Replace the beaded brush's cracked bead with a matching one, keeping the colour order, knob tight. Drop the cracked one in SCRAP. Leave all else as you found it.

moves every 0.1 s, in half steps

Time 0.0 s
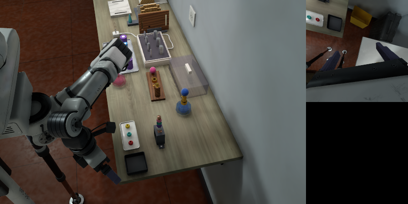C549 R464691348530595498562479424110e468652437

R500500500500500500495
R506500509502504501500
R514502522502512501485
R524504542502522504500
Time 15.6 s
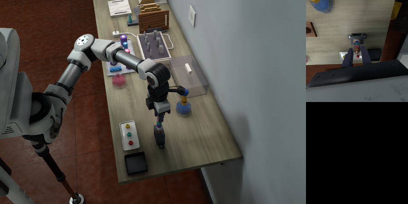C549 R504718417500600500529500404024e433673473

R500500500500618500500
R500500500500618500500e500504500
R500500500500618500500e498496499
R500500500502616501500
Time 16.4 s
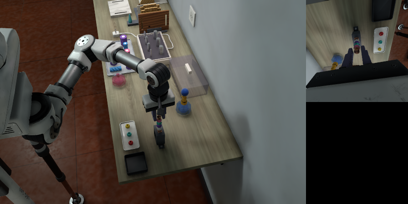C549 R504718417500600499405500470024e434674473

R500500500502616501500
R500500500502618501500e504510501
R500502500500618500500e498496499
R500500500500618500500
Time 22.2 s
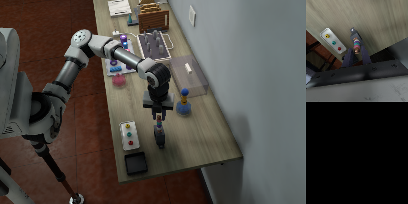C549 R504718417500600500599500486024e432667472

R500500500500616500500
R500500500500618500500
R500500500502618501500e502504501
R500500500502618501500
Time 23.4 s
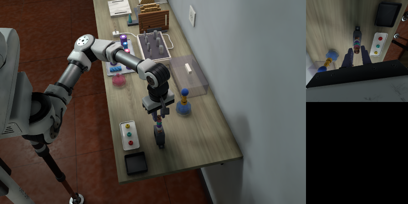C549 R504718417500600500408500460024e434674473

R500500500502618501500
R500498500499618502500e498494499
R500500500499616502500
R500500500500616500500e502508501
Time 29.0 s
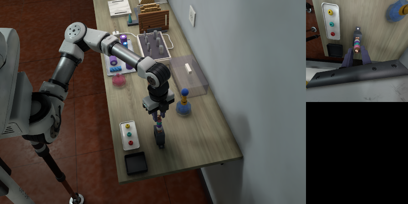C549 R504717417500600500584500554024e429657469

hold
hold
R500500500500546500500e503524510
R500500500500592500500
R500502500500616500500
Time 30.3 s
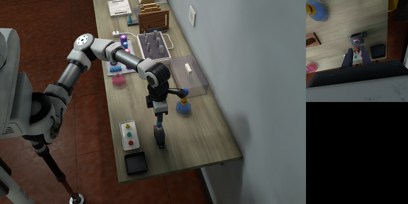C549 R504717417500600500508500400024e433672473

R500500500502616501500e500498500
R500500500500618500500e498494499
R500500500500618500500e501498498
R500502500499618502500e498494499
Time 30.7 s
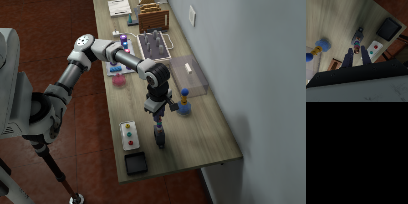C549 R504717417500600500432500426024e434673473

R500500500502616501500
R500498500502616501500e500498500
R500500500500618500500e497498500
R500500500500618500500
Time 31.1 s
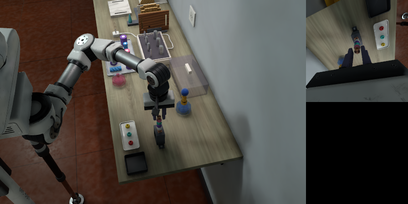C549 R504717417500600500401500489024e433672473

R500500500502618501500e501496498
R500500500502618501500e501496498
R500500500502618501500
R500500500499618502500e500502500
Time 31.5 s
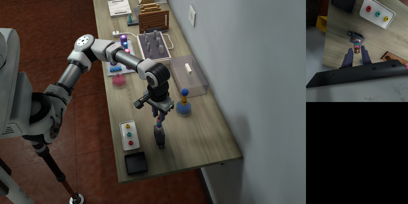C549 R504717417500600500433500574024e434674473

R500500500499616502500e500500500
R499500502502616501500e500500500
R500500500502618501500e501494498
R500500500502618501500
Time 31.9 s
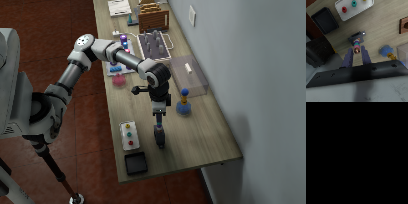C549 R504717417500600500508500600024e434673473

R500500500500610500500
R500502500500572500500
hold
R500500500500504500500
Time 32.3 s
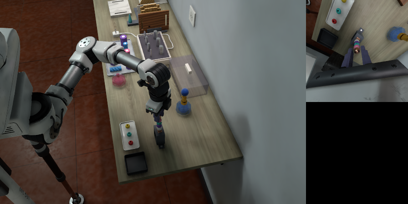C549 R504718417500600500549500587024e435676473

R500500500500500500488
R500500500
hold
hold
hold
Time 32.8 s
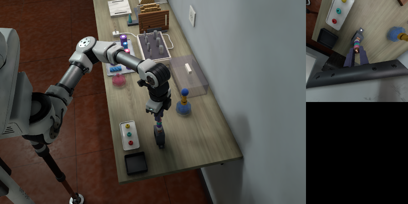C549 R504717417500600500549500587015e435676473

hold
R500500500500492500500
R500500500500454500495e494480498
R500500500500412500500
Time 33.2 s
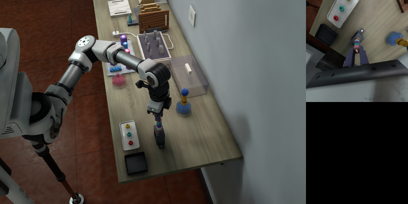C549 R504717417500600500530500596015e434675473

R500500500500388500500
R500500500498384499500
R500500500498382499500
R500500500501382498500
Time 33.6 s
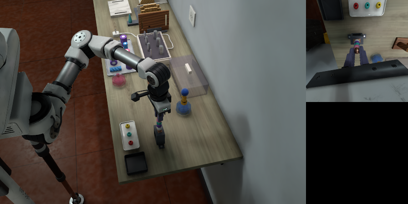C549 R504717417500600500450500587015e432668472

R500500500500382500500e488454489
R500500500500384500500e492474494
R500500500500384500500e497490498
R500500500500382500500e498494499
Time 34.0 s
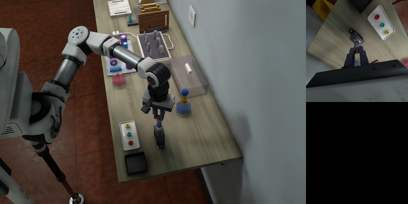C549 R504717417500600500403500523015e431662471

R500500500500382500500e500500500
R500500500501382498500e500502500
R500500500501382498500e503510502
R500500500500382500500
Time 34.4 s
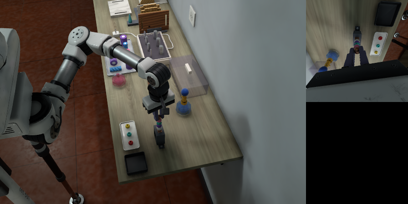C549 R504717417500600500418500443015e431663471

R500500500498384499500e499502502
R500500500500384497500e497498500
R500500500501382498500e500506503
R500500500500382500500e500500500
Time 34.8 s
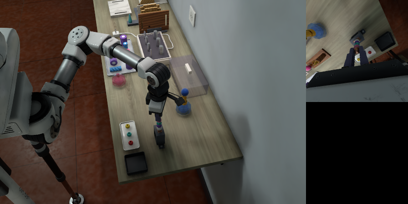C549 R504717417500600500486500401015e431662471

R500500500500382500500e498496499
R500500500500382500500e500500500
R500500500501382498500e500500500
R500500500501382498500e502506501
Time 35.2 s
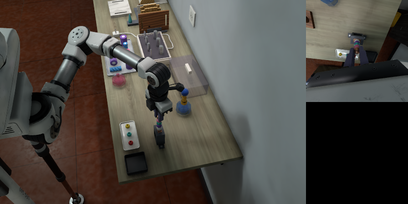C549 R504717417500600500555500417015e431662471

R500500500500382500500
R500500500500384500500e502504501
R500500500500384500500e500498500
R500500500500382500500
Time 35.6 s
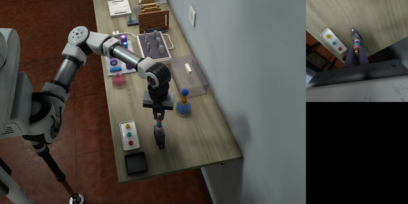C549 R504717417500600500599500484015e431662471

R500500500500382500500e497490498
R500498500501390498500e500500500
R500492500498428499500
R500484500
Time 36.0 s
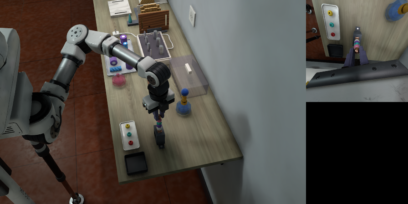C549 R504717417500600500585500552015e430660470

R500480500500496500500
R500480500
hold
hold
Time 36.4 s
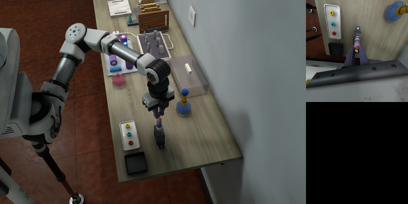C549 R504713417500600500584500554015e430658470

hold
R498490506500502500500
R494480515500504500500
R485488541500514500500
R476506564500524500500
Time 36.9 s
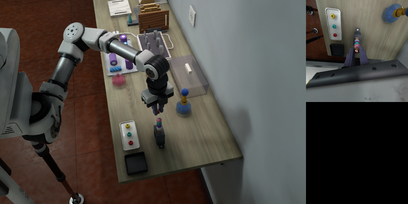C549 R502711420500600500586500550015e427658471

R471528575500530500500
R472542571500534500500
R475560559502536501500
R482572546502536501500e472556522
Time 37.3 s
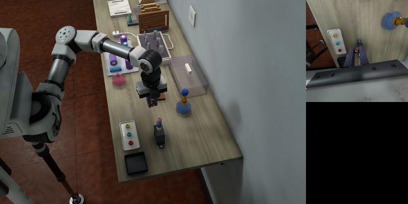C549 R497719434500600500596500529015e416666476

R488586533502536501500
R493596524500534500500
R495602514500534500500
R497600508500530500500
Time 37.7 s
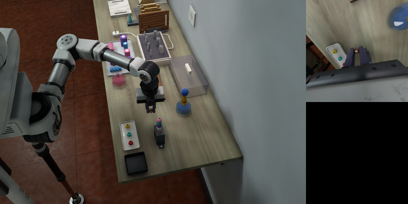C549 R495735440500600500600500508015e413678480

R498586503500526500500
R500568503501520498500
R500546503
R500530500500504500521
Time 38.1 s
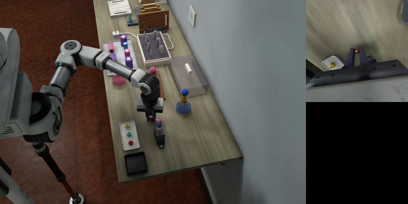C549 R495752440500600500600500490015e413686480

R500514500
hold
hold
hold
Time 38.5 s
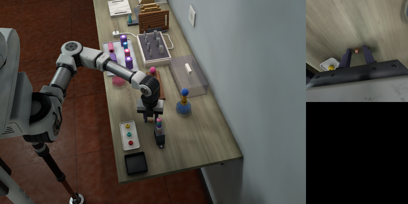C549 R495754440500600500599500490036e413687480

hold
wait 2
R500486500501508498500
R500468500504516498500
R501448498506526495500
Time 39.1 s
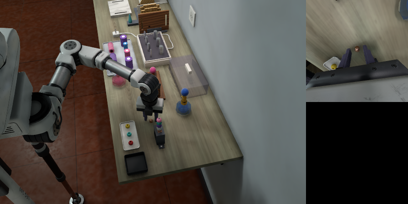C549 R495750440501600502598499482036e413685480

R504436498507532493500e491472499
R504428498507536493500e492472497
R504428498507536493500
R502428497507538493500
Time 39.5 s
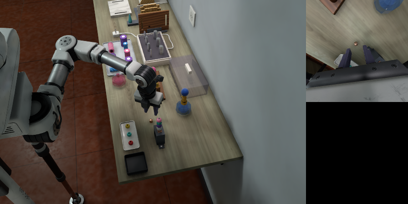C549 R496736440508600506591496458036e411679480

R503430495509538494500
R505434493509536494500
R508438489507536493500
R509442484507536493500
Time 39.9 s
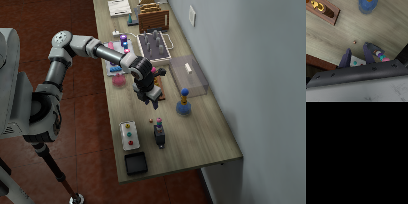C549 R496724439513599509579495438036e410673479

R510446480509536494500
R511452474508536496500
R513458468506538495500
R515466462507538493500
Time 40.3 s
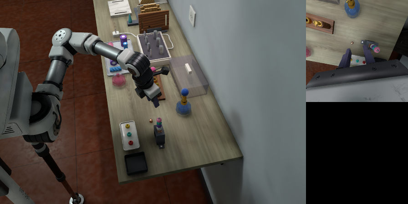C549 R499713433521597510557496418036e412669478

R517472456507538493500
R519478450507536493500
R521488446507536493500
R521508446507532493500
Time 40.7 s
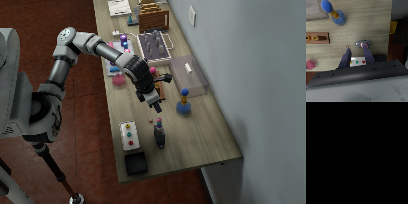C549 R503709422528596509534499406036e417667476

R518526451506526495500
R510542468502516497500e523526502
R504550488
R501544498
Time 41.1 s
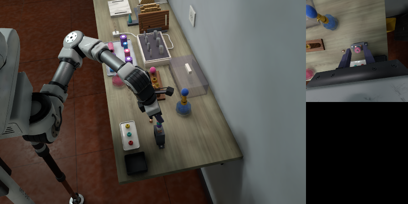C549 R505716417531595508524500403036e423671476

R500532500
R500520500
R499512502
R499506502
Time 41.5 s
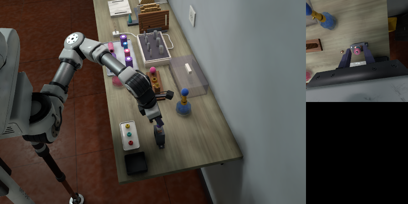C549 R505721417531595508524500403036e423673477

hold
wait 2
R500500500500500500479
hold
hold
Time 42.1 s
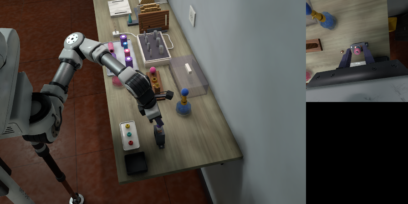C549 R505722417531595508524500403028e422673477

hold
hold
hold
R500492500500500500493
R500476500
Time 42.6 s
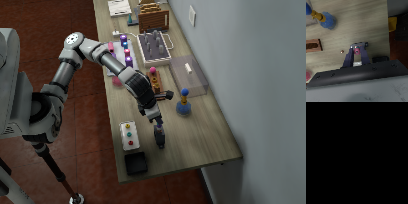C549 R505721417531595508524500403020e422673477

R500456497
R501440496
R497448473500504500500
R494472437500508500500
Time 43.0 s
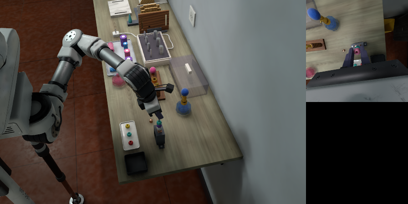C549 R505711415531595507524500403020e423668475

R492512411502512501500
R492550408500514500500
R493582427499516502500
R494600449497516500500
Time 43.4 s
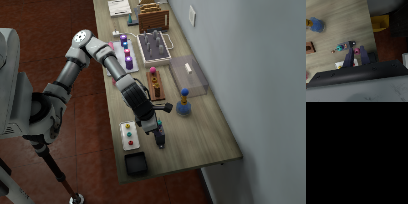C549 R503719398531595505515501401020e435667471

R498610469500514500500
R497616483500512500500
R499608492500512500500e514562508
R499594494498510499500
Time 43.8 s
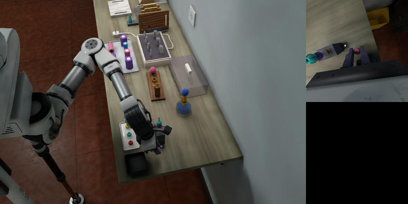C549 R502742394531595502505500400020e440678471

R500572497498506499500
R500550500500504500500
R500526500500502500516
R500510500
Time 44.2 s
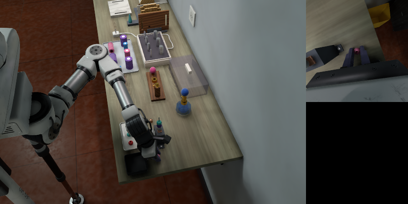C549 R502753393531595501502500400020e441685472

hold
hold
hold
R500500500
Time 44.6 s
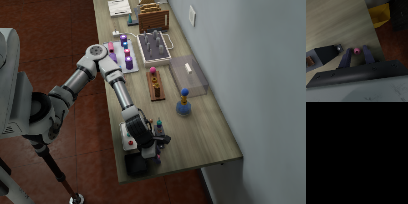C549 R502753393531595500502500400036e441685472

hold
hold
R500484500500498500500
R500466503500496500500
R500436503500494500500
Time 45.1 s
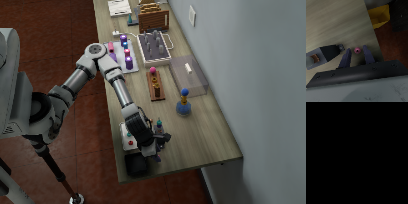C549 R502749393531595501504500400036e440683472

R499414504500492500500
R501396506500490500500
R500390510500488500500
R502390518500488500500
